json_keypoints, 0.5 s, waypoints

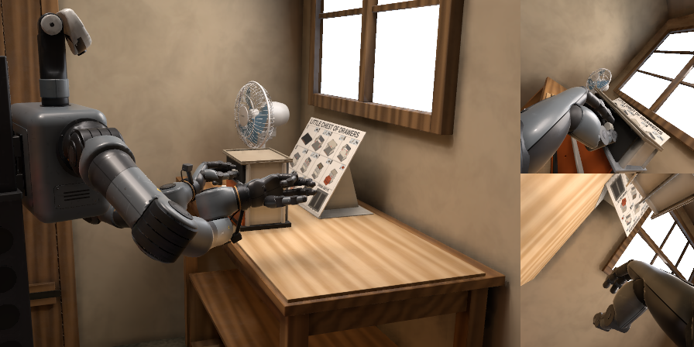R 518 -357 935, 52 -84 12, 83 53 15, 50, tips 17 14 124, 27 80 125, 6 80 125, -13 40 67. L 528 -10 925, 96 -28 0, -27 -93 -25, 12, tips 17 -31 124, 25 -58 125, 6 -60 125, -13 -40 66. Base. Camera -305 -1362 1262, 55 80 -21, 82 -57 1
{"right": {"points": [455.5, -255.6, 920.5, 489.0, -375.7, 929.9, 547.1, -338.4, 940.2], "thumb": [17.0, 13.7, 123.6], "index": [26.5, 79.8, 124.9], "middle": [5.6, 80.0, 124.6], "ring": [-13.1, 40.2, 67.0]}, "left": {"points": [412.8, 23.4, 925.1, 523.7, -24.9, 920.5, 532.3, 4.8, 928.7], "thumb": [17.0, -30.6, 123.9], "index": [24.5, -58.4, 125.1], "middle": [5.6, -59.7, 125.1], "ring": [-13.1, -40.2, 66.4]}, "base": [0.0, 0.0, 0.000]}

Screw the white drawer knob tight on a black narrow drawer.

{"right": {"points": [455.6, -255.6, 920.4, 489.0, -375.7, 929.8, 547.3, -338.3, 940.2], "thumb": [17.1, 13.6, 123.6], "index": [26.6, 79.5, 124.9], "middle": [5.6, 80.4, 124.6], "ring": [-13.1, 40.2, 67.1]}, "left": {"points": [413.2, 22.8, 925.1, 526.1, -18.7, 919.4, 531.0, -2.1, 929.6], "thumb": [17.1, -39.6, 121.4], "index": [24.5, -55.1, 123.9], "middle": [5.6, -54.7, 123.2], "ring": [-13.2, -40.3, 60.9]}}
